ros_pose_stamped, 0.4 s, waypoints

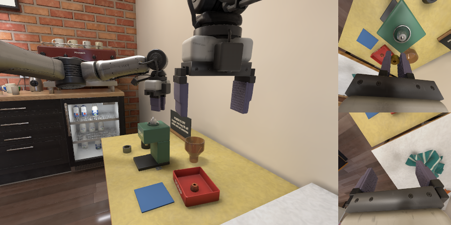R 500 64 324, 2 3 -100, 98 -19 1, 94. L 529 431 250, 0 0 -100, 82 57 0, 19. Camera 330 -160 375, 37 90 -23, 92 -38 1
right_pose: {position: {x: 0.4999, y: 0.0639, z: 0.3239}, orientation: {x: -0.770, y: -0.637, z: -0.016, w: 0.007}}
right_gripper: {position: 0.0940}
left_pose: {position: {x: 0.5294, y: 0.4314, z: 0.2503}, orientation: {x: -0.462, y: -0.887, z: -0.002, w: 0.000}}
left_gripper: {position: 0.0192}

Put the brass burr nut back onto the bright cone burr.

right_pose: {position: {x: 0.5001, y: 0.0638, z: 0.3240}, orientation: {x: -0.770, y: -0.637, z: -0.016, w: 0.007}}
left_pose: {position: {x: 0.5203, y: 0.4676, z: 0.2283}, orientation: {x: -0.370, y: -0.929, z: -0.005, w: -0.001}}
left_gripper: {position: 0.0000}
